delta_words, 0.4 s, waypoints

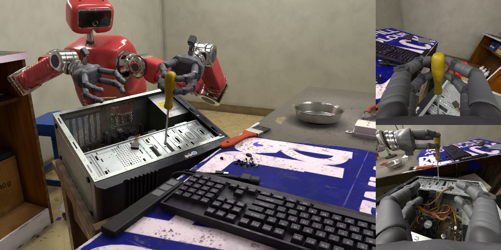R -240 237 1017, 76 31 -57, -63 13 -77, 70, tips 18 -43 146, 18 43 147, -18 43 147, -18 -43 147. L -47 185 857, -39 19 -90, -92 -19 35, 20, tips 18 17 146, 18 -18 145, -18 -16 146, -18 17 146. Camera 1104, -1 33 94, 100 2 0

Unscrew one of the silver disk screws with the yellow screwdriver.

R right 0 open 1t500499501i500500500m500500500r500500500 L left 5 down 4 away 1 tipaway 4 ccw 25 tipright 7 close 15t499473486i501537479m501537478r501463478
